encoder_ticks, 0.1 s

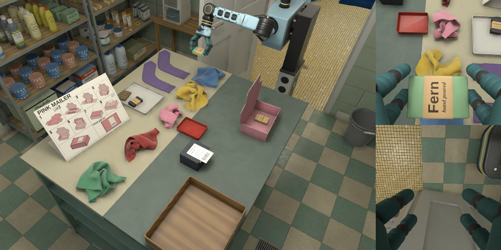R joints 68 147 -99 116 -82 63 53, 80 -586 72, 0 0 -100, -5 100 0, 57, tips 18 -37 131, 19 36 131, -19 37 131, -19 -37 131. L joints 34 128 -28 110 -89 92 2, 297 603 327, -3 53 -85, 100 6 0, 67, tips 19 41 131, 19 -41 131, -19 -44 131, -19 44 131. Torso joints 722. Base. Camera -446 1831 1233, 38 -57 -73, -83 -56 1
2827,3719,918,3369,1114,2768,2652,57,18,-37,131,19,36,131,-19,37,131,-19,-37,131,2440,3507,1727,3296,1036,3095,2071,67,19,41,131,19,-41,131,-19,-44,131,-19,44,131,722,0,0,2048

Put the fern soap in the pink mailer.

2827,3718,919,3369,1114,2768,2653,57,18,-37,131,19,37,131,-19,37,131,-19,-36,131,2439,3506,1728,3295,1036,3095,2071,67,19,42,131,19,-42,131,-19,-1,121,-19,1,121,722,-8,0,2048
